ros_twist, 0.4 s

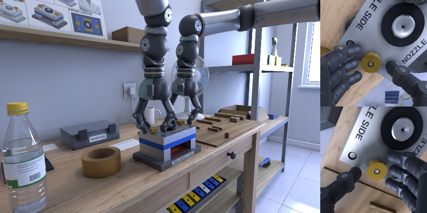R 508 -14 872, 4 7 -100, 84 54 7, 40, tips 0 -27 144, 23 27 146, 0 31 147, -23 24 146. L 507 120 873, 5 -3 -100, -84 -54 -3, 38, tips 0 27 145, 23 -25 146, 0 -29 147, -23 -24 146. Base. Camera 116 492 1017, 69 -70 -15, -71 -70 -2

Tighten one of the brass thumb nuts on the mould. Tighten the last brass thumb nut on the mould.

right_twist: {linear: {x: 0.010, y: 0.007, z: 0.019}, angular: {x: -0.10, y: -0.03, z: 1.62}}
right_gripper: {position: 0.036}
right_thumb: {thumb_x: 0.000, thumb_y: 0.000, thumb_z: 0.000}
right_index: {index_x: 0.000, index_y: 0.000, index_z: 0.000}
right_middle: {middle_x: 0.000, middle_y: -0.007, middle_z: 0.000}
right_ring: {ring_x: 0.000, ring_y: 0.000, ring_z: 0.002}
left_twist: {linear: {x: 0.006, y: 0.003, z: 0.020}, angular: {x: 0.11, y: 0.06, z: 1.63}}
left_gripper: {position: 0.035}
left_thumb: {thumb_x: 0.000, thumb_y: 0.000, thumb_z: 0.000}
left_index: {index_x: 0.000, index_y: 0.000, index_z: 0.000}
left_middle: {middle_x: 0.000, middle_y: 0.003, middle_z: 0.000}
left_ring: {ring_x: 0.000, ring_y: -0.003, ring_z: 0.001}
cmd_vel: {linear: {x: 0.000, y: 0.000}, angular: {z: 0.000}}
